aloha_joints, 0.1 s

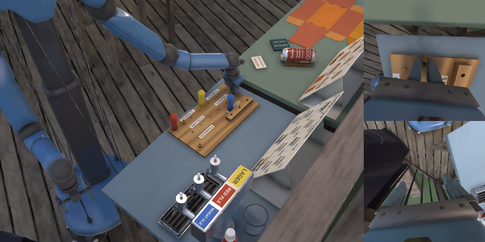R joints -7 9 104 0 -113 7, 478 -165 151, 0 0 -100, 0 100 0, 94. L joints 71 33 44 -6 -67 -151, 244 764 29, -3 20 -98, 99 14 0, 19. Torso joints 833. Base. Camera 1244 -154 1341, -56 33 -76, 54 84 -4
[1.244, 0.582, 0.768, -0.100, -1.172, -2.639, 0.20, -0.127, 0.159, 1.812, 0.000, -1.971, 0.127, 1.00, 0.833, 0.000, 0.000, 0.000]

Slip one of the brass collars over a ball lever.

[1.243, 0.576, 0.783, -0.100, -1.181, -2.639, 0.17, -0.127, 0.159, 1.812, 0.000, -1.971, 0.127, 1.00, 0.833, 0.000, 0.000, 0.000]
